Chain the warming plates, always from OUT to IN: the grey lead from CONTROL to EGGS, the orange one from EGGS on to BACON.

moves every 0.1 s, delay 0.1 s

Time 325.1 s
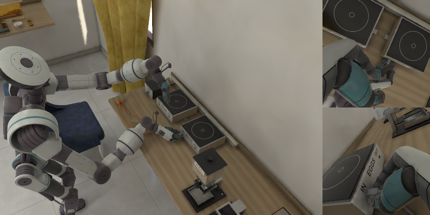C545 R528881569579549538543500410005t521541653i524576655m509556579e401878489 L504816586515556419475423442015t522467653i523417655m509445593e393822640

R474476485t500491500i499508500m500501504e492507480
R474476484m500499508e499502474
R480480488t501495500i500504500m500499505e506497474
R490490493t501499500m499499508e507496483 L501500500
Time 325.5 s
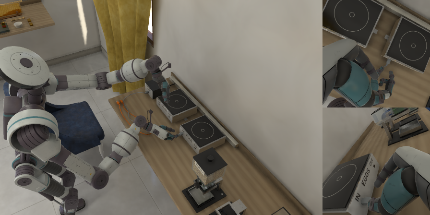C545 R518873563579549538543500410016t521533653i523584655m509555585e398880481 L504816585515556419475423442015t522467653i523417655m509445593e393822640

R497497498i500499500m499499506
Rm500499505
R500499501m500500503
hold
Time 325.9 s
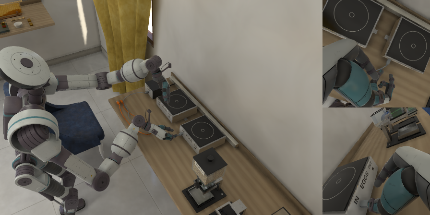C545 R516871562579549538543500410016t522533653i523583655m509554592e400879477 L504816586515556419475423442015t522467653i523417655m509445593e393822640

R496500501499499499500 L495503504501501499500
R492499504498497496500 L486508511503502498500t500496499i500504499m500500499
R485499508497494493500 L474515521506503497500t500499500i500501500m499500500
R480498510496493491500 L464519529508504496500t500498500i500502500
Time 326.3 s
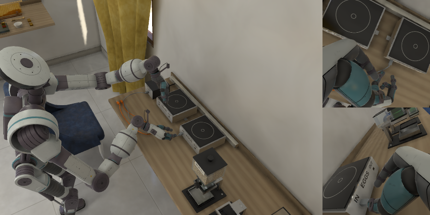C545 R514871563579547539546497411016t522533653i523583655m509554593e399880476 L501818588515558420473425440013t522465653i523418654m509445593e391824642

R477498511496492491500 L458521532508505495500t501493499i501507499m500500497
R478498510496492490500e493502482 L457521533508506495500t500501500i499500500m500501500
R479498510497492490500e495501482 L458522533508506496500t500498500i500502500
R480499509497493490500e495501483 L459522533508505496500t499504501i499496501m500500502
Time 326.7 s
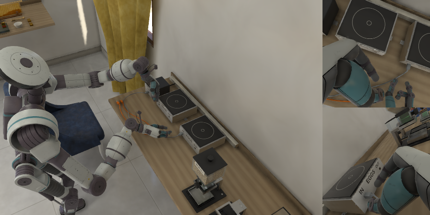C545 R505870568580539545554485417016t522533653i523583655m508554593e396881470 L484827601514567427463435434009t522462652i523421654m508446592e375831654

R480499510497493491500 L458522533507505496500
R481498509496493491500 L458521534507505496500
R480498510496492491500 L457521534507505496500e445503530
R480499510496492491500 L457522533507505496500
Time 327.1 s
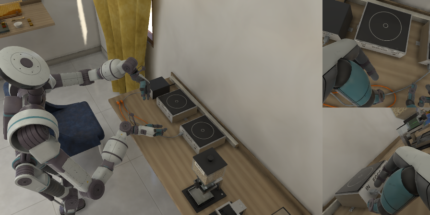C545 R497869572580532551559474424016t522533653i523583655m508554593e394882464 L467836615514574434455445429012t522465653i523419655m508446593e355836667

R481499509497493491500 L457521534507505496500
R481498510497493491500 L458522533507505496500
R480498510496492490500e501497486 L458522533508504496500
R480498510496492490500e502496485 L458522533508504495500
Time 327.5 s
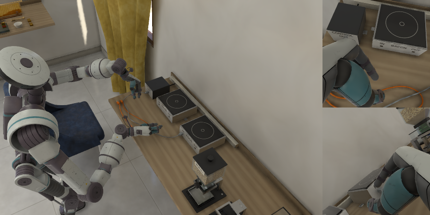C545 R489868576578525558563462432016t522533653i523583655m508554593e392882459 L449845628515579441447456427013t522465653i523419655m508446593e330836677

R480498509496492490500e502496487 L457522533508505495500
R479498510496492490500e501497488 L457523533508505495500
R477498511496491490500e502496488 L457524533508505495500
R476498512496491489500e503496489 L457525532509505495500
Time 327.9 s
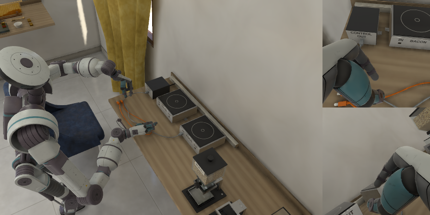C545 R479867581573517566564448443016t522533653i523583655m508554593e393880452 L430856644517586451439470427013t522465653i523419655m508446593e296826686

R476497512496490488500 L459524532510506494500
R475498513495490488500 L460525530510506494500
R473497514495489487500 L463526527511506494500
R470497515494489486500 L466527524512506493500
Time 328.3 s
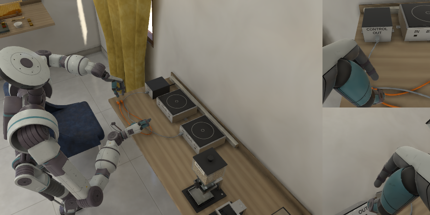C545 R468865587566510574560434455016t522533653i523583655m508554593e395878448 L414866656520591463431487429013t522465653i523419655m508446593e274804690

R471498515494488486500 L473525519512507493500
R477497513496490488500e512490493 L482519512509506494500
R485499508497493492500 L490513505506504496500
R493499505 L496507502
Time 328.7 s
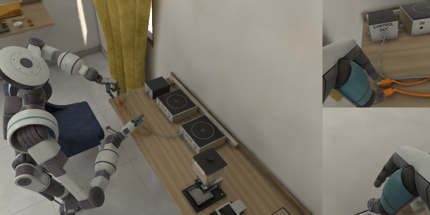C545 R458864592558506582554422468016t522533653i523583655m508554593e398875445 L406874662525593474424502435013t521465653i523419655m508446593e268786692

hold
hold
hold
L490511500501500499500
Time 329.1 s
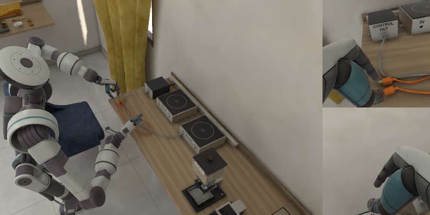C545 R457864593557506582553422469016t522533653i523583655m508554593e398875445 L406875662526593474424503435013t522465653i523419655m508446593e268786692

L481522501
L481527501501500499500
L489523501
L496519500
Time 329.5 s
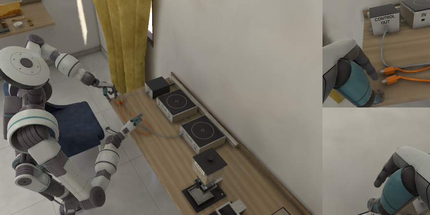C545 R457864592557506582554422469016t522533653i523583655m508554593e398875445 L400882662527593476424505435013t522465653i523419655m508446593e268781692

R500500500 L500513500
L505506502
L509502504
L514500503
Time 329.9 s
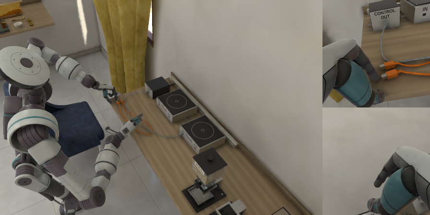C545 R457864592557506582554422469016t522533653i523583655m508554593e398875445 L401887663527593476424505435013t522465653i523419655m508446593e267787691

L516500501
L515500496t502494499e503525497
L514500491t504490499
L513500489t506486498
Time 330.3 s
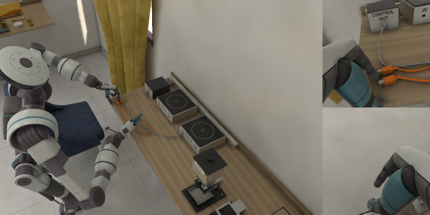C545 R457864593557506582553422469016t522533653i523583655m508554593e398875445 L405887662526593475424504435024t516476654i523419655m508446593e268796690

L512500489t508482498
Lt509479497
L506500498t510477496
Lt511475496
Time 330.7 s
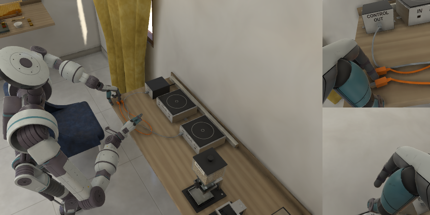C545 R457864592557506582553422469016t522533653i523583655m508554593e398875445 L408887659526593475424504435025t516477654i523419655m508446593e269803689

Lt512473495
Lt513471494
Lt514469493
Lt515467492
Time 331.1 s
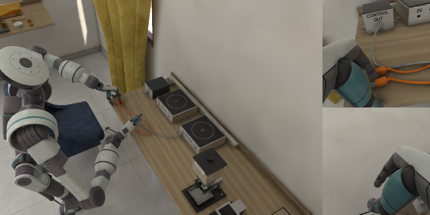C545 R457864592557506582553422469016t522533653i523583655m508554593e398875445 L407887658525593475424504435024t516476654i523419655m508446593e269803689

Lt515466492
Lt516464491
Lt516463490
Lt517462489
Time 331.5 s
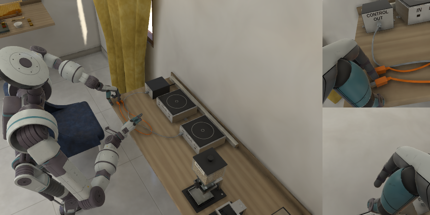C545 R457864592557505582553421469016t522533653i523583655m508554593e398875445 L407887658525594475424503435022t517474654i523419655m508446593e269802689

Lt517461488
Lt518459487
L510499502501497496500t518459487
L512498501502493494500t518459486
L513498501502492494500t518458486
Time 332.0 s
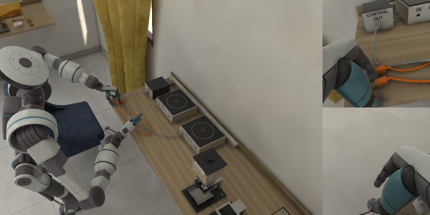C545 R457864592557505582553421469016t522533653i523583655m508554593e398875445 L407887658526593475424504435021t518473654i523419655m508446593e269802689

L513499502502494495500
L513500503t508481497i500504500
L513501503t505488498i501505500
L512502503t505489499i501505500
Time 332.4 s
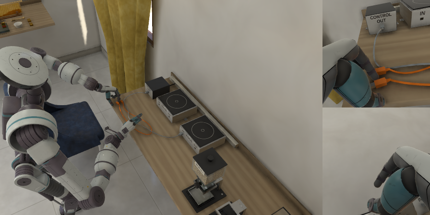C545 R456863592557505582553421469016t522533653i523583655m508554593e398875445 L408886658530593478427507432024t516477654i523420655m508446593e268806688

Lt506486499i501505500
Lt507485499i500505500
Li500505500
Li500505500
